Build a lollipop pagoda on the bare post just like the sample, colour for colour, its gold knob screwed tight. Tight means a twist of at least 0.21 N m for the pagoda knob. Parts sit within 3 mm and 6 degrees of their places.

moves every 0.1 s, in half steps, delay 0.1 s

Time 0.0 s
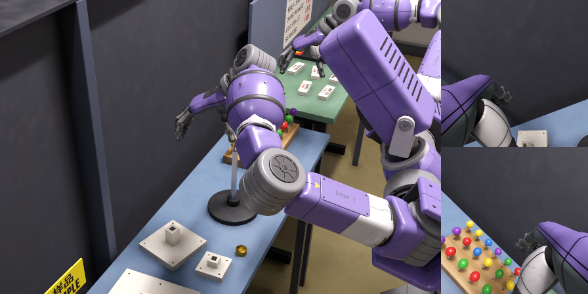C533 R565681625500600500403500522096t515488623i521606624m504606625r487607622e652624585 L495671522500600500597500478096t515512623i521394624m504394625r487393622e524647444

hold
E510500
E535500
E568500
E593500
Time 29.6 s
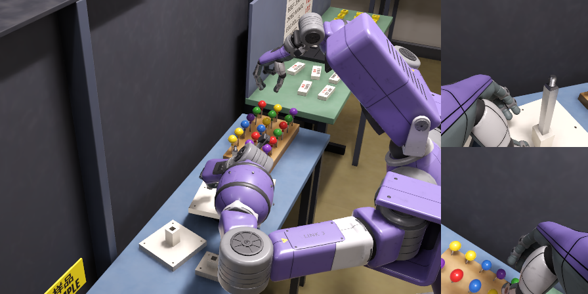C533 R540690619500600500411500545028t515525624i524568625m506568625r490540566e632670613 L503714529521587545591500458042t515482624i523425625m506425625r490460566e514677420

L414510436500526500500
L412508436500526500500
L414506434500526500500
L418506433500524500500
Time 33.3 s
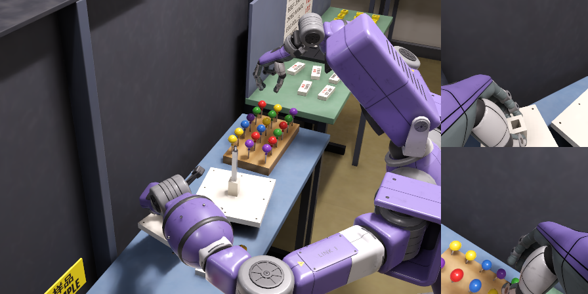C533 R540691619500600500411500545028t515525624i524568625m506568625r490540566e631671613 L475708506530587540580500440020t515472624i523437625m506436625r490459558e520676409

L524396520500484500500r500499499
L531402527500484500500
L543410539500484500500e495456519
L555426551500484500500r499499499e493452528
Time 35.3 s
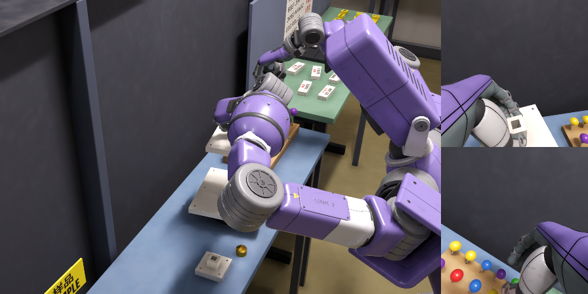C533 R540690619500600500411500545028t515525624i524568625m506568625r490540566e632670613 L512678542516587547596499471020t515472624i523437625m506436625r489457556e514651438

L500514500498498500500
L500516500e500498500
L500514500
hold
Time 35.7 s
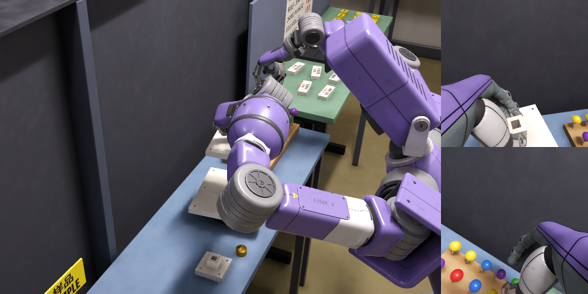C533 R540690619500600500411500545028t515525624i524568625m506568625r490540566e632670613 L512681542515587547596499471020t515472624i523437625m506436625r489457556e514651438

L500502500
L500500500
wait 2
L500500500502500500500
L500502500
L500506500
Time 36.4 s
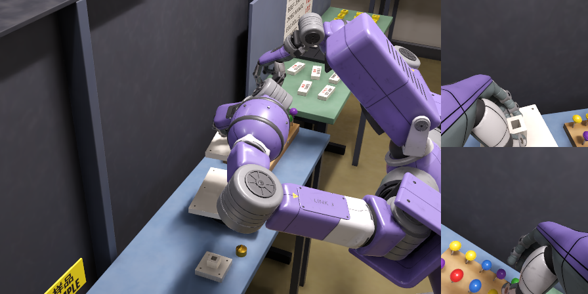C533 R540690619500600500411500545028t515525624i524568625m506568625r490540566e632670613 L512681542515587547596499471020t515472624i523437625m506436625r489457556e514652438

L500510500
L500512500
L500508500
L500504500
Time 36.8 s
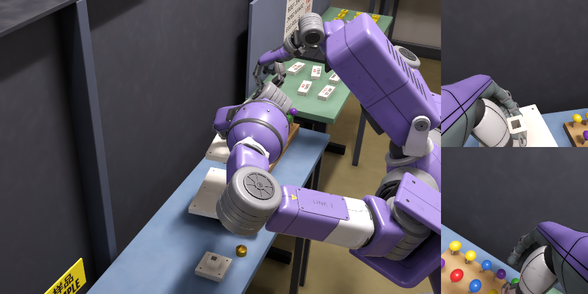C533 R540690619500600500411500545028t515525624i524568625m506568625r490540566e632670613 L512683542515587548596499471020t515472624i523437625m506436625r489457556e514653438

hold
Lt503477492i499510497
hold
L500506498
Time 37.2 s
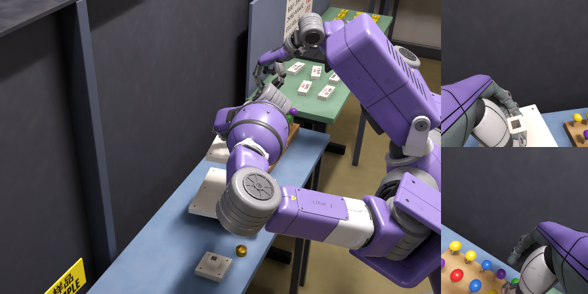C533 R540690619500600500411500545028t515525624i524568625m506568625r490540566e632670613 L512684542515587548596499471020t515472624i524436625m506436625r489457556e513653438

L500520498
L500538500
L500554500
L500564500e492530499
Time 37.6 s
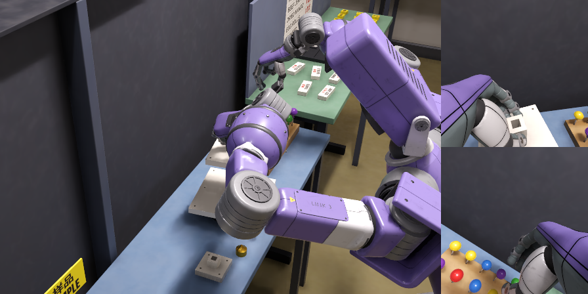C533 R540690619500600500411500545028t515525624i524568625m506568625r490540566e632670613 L512689542515587548596499471020t515471624i524436625m506436625r489457556e512657438

L500568500e494526499
L500560500
L500546500
L500530500
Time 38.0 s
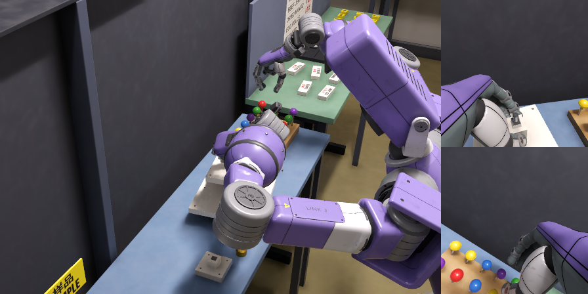C533 R540690619500600500411500545028t515525624i524568625m506568625r490540566e632671613 L512702542515587548596499471020t515471624i524436625m506436625r489457556e511662438

L500516500
hold
hold
L500498500500498500500
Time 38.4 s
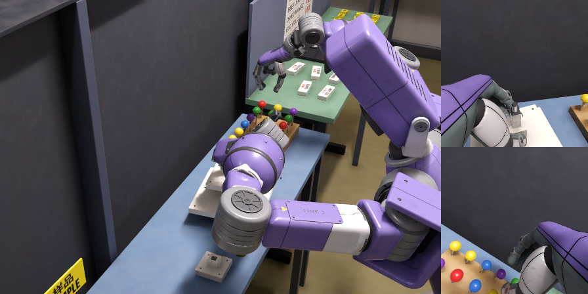C533 R540690619500600500411500545028t515525624i524568625m506568625r490540566e632671613 L512705542515587548596499471020t515471624i524436625m506436625r489457556e511663438

hold
L500500500500498500500
hold
L500502500
L500504500t501483495i499508498m500507498
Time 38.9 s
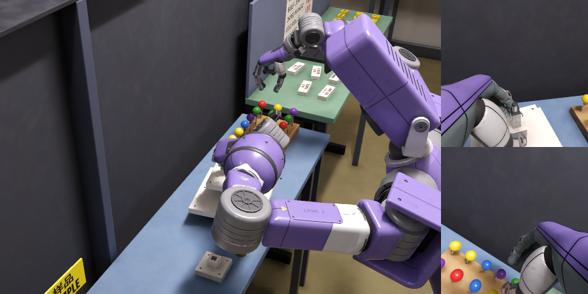C533 R540690619500600500411500545028t515525624i524568625m506568625r490540566e632671613 L512706542514587548596499473020t515471624i524436625m506436625r489457556e511663438

Lt500494498i500503499m500503499
Lt500501500i500499500m500499500
Lt500501500i500499500
Lt500501500i500498500m500498500
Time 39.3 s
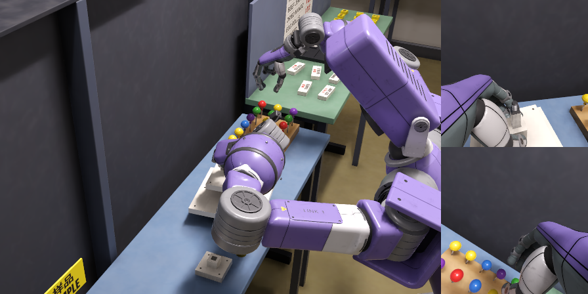C533 R540690619500600500411500545028t515525624i524568625m506568625r490540566e632671613 L512706542514587548596499473023t515474624i524435625m506435625r489457556e511664438

Lt500502500i500497500m500498500
Lt500505500i500494500m500494500r500501502
Lt500506500i500493500m500494500r500501505
Lr501503507
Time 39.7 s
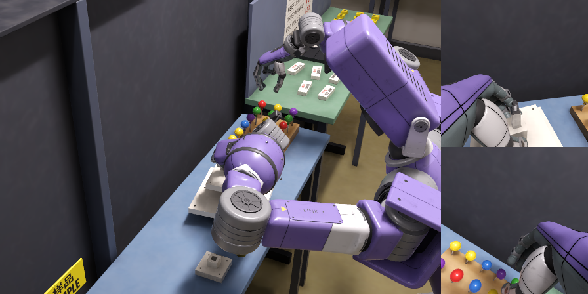C533 R540690619500600500411500545028t515525624i524568625m506568625r490540566e632671613 L512706542515587548596499473033t515478624i524429626m506429625r489458558e511664438

Lt500502500r501502507
L500498498t500501500i499498500m500498500
L498488486t500502500i499498500m500497500r500500503
L493478471498502500500
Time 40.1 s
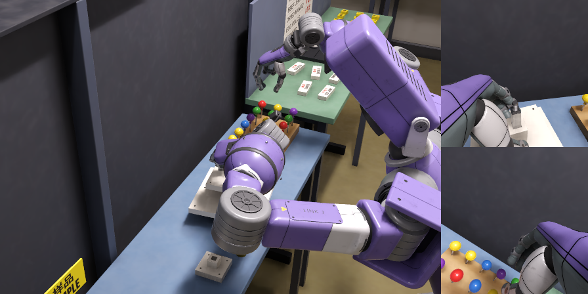C533 R540690619500600500411500545028t515525624i524568625m506568625r490540566e632671613 L512705541515587548596499473039t515480624i524426625m506426625r490460565e511663437

L484480442494502503500i500499500
L477494415490504504500e522498415
L475508401489506504500e530506400
L476516397489508504500e537514398
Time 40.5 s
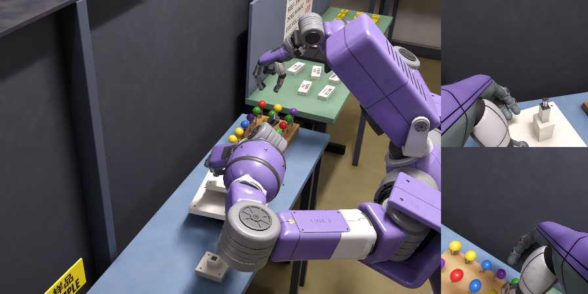C533 R540690619500600500411500545028t515525624i524568625m506568625r490540566e632670613 L508703525514589543595500470042t515482624i523425626m506425625r490460566e515663422

L476520397487508504500
L477520398487508504500
L476518397485508505500
L477520398487506504500
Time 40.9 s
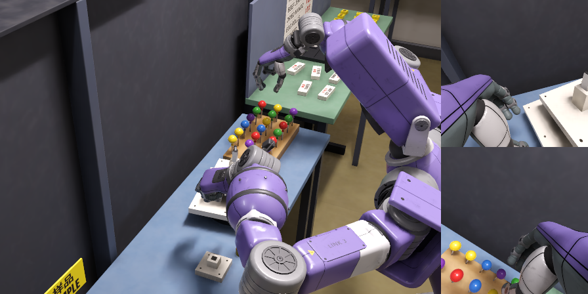C533 R540690619500600500411500545028t515525624i524568625m506568625r490540566e632670613 L503708503513593533594500465042t515482624i523425626m506425625r490460566e525668402

L480536408487506504500
L483558426489506504500
L488572451490506504500
L494568477492504503500
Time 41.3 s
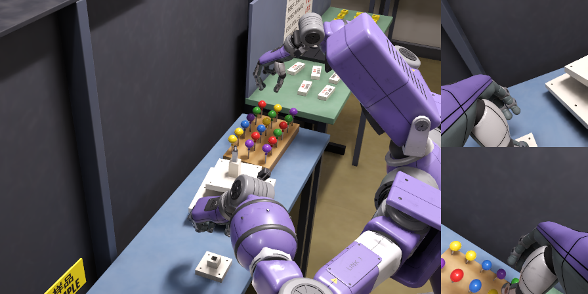C533 R540690619500600500411500545028t515525624i524568625m506568625r490540566e632670613 L499718487511596526592500461042t515482624i523425626m506425625r490460566e535674391

L499542494
L500516498
L500502500
hold
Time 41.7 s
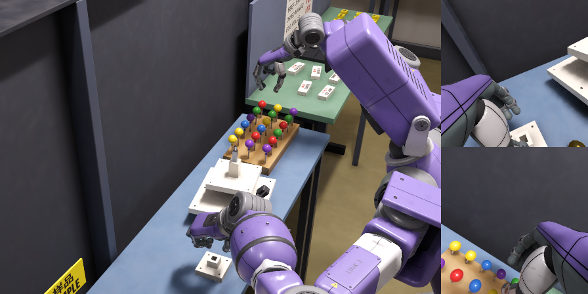C533 R540690619500600500411500545028t515525624i524568625m506568625r490540566e632670613 L499724486510597524592500460042t515482624i523425626m506425625r490460566e535676391

L500504500t501499500
L500526500i500501500m500501500
L500548500t500497500i500503500m500503500
L500552502t500497500i500502500m500501500
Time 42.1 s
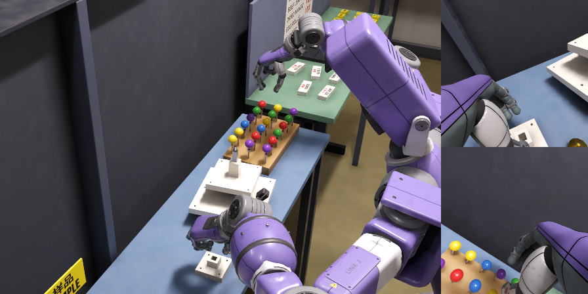C533 R540690619500600500411500545028t515525624i524568625m506568625r490540566e632670613 L499729486510597524592500460040t515481624i523426625m506426625r490460566e535677391

L500544500t500491499i500504499m500504499r500500499
L500532500t500499500i500501500m500501500r500500501
L500522500t500494499i500504499m500504499r500500499e496500503
Lt500503501i500500501m500500501r500500501e496494503
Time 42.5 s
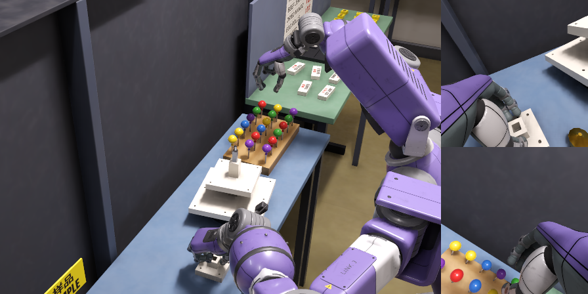C533 R540690619500600500411500545028t515525624i524568625m506568625r490540566e632670613 L499736487510597524592500460032t515476624i523429625m506428625r490460566e534678392

Li500499500
hold
Lt500497500i500503500m501502500
Lt500494500i500504500m500505500
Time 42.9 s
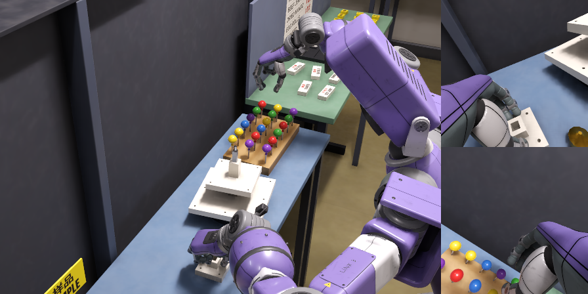C533 R540690619500600500411500545028t515525624i524568625m506568625r490540566e632671613 L499736487510597524592500460033t515477625i523429625m506429625r490460566e534678392

Li500504500m500505500
Lt500495500i500505500m500505500
Lt500500499i500505500m500505500
Lt500501500i500505500m500501500
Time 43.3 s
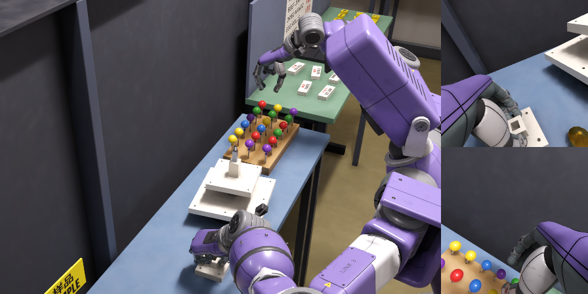C533 R540690619500600500411500545028t515525624i524568625m506568625r490540566e632671613 L499736487510597524592500460024t515473625i524434626m506434626r490460566e534678392

Lt500493498i500501499m500502499r500500499
Lt501484496i499502499m500504498r500500497
L500498500t502479494i499505498m500507497
L500484500t502482495i499507498r500500497
